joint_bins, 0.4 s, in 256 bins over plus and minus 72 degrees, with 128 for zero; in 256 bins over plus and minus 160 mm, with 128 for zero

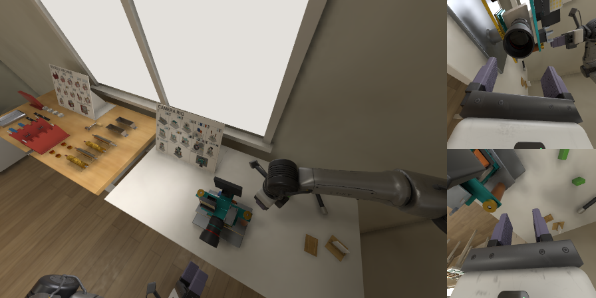R joints 95 34 -107 119 -94 75 37, 425 -108 257, 0 1 -100, 75 -66 -1, 40. L joints 7 44 -100 129 -89 -77 -25, 191 94 139, 94 -34 -4, -14 -48 87, 82. Torso joints 457. Base. Camera 233 12 778, 59 9 -80, 16 -99 0

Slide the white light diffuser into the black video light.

124 157 119 139 115 123 161 189 128 128 128 128 128 128 128 222 128 128 128 128
